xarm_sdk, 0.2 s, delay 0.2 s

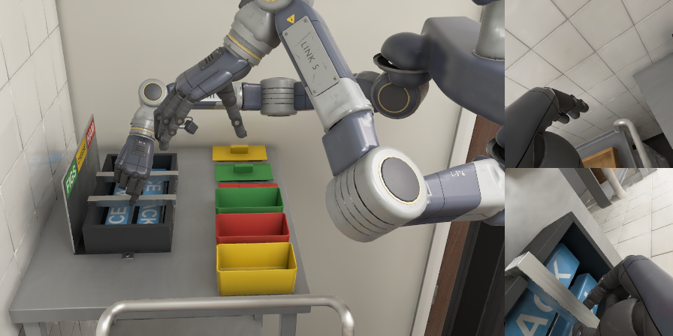R 658 -293 75, 30 -4 -95, 14 99 1, 7, tips 15 31 124, 15 61 126, 7 45 63, -10 43 56, -22 42 51. L 535 49 389, 0 0 -100, -100 0 0, 96, tips 15 12 123, 21 -106 124, 4 -106 125, -13 -107 122, -28 -104 102. Base. Camera 623 802 754, -19 -85 -49, -98 20 2
right.set_servo_cartesian([657.8, -292.8, 74.9, 179.6, 17.5, 172.1])
right.set_gripper_position(61)
right.move_thumb(15.2, 30.9, 123.8)
right.move_index(15.5, 60.6, 125.5)
right.move_middle(6.6, 44.9, 62.8)
right.move_ring(-10.1, 43.4, 55.7)
right.move_little(-22.0, 42.0, 51.0)
left.set_servo_cartesian([535.1, 49.1, 389.3, 179.8, 0.1, -90.0])
left.set_gripper_position(850)
left.move_thumb(15.1, 12.0, 123.1)
left.move_index(21.1, -105.7, 124.2)
left.move_middle(4.0, -106.2, 125.3)
left.move_ring(-12.5, -106.9, 121.5)
left.move_little(-28.1, -104.4, 102.2)
base.move(0.0, 0.0, 0.0)

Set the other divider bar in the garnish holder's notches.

right.set_servo_cartesian([657.3, -292.5, 73.8, 179.6, 16.9, 172.1])
right.set_gripper_position(76)
right.move_thumb(15.0, 28.7, 123.7)
right.move_index(15.4, 61.8, 125.6)
right.move_middle(6.6, 45.1, 63.4)
right.move_ring(-10.2, 43.7, 55.5)
right.move_little(-21.6, 42.1, 51.1)
left.set_servo_cartesian([535.2, 49.1, 389.3, 179.9, 0.1, -90.0])
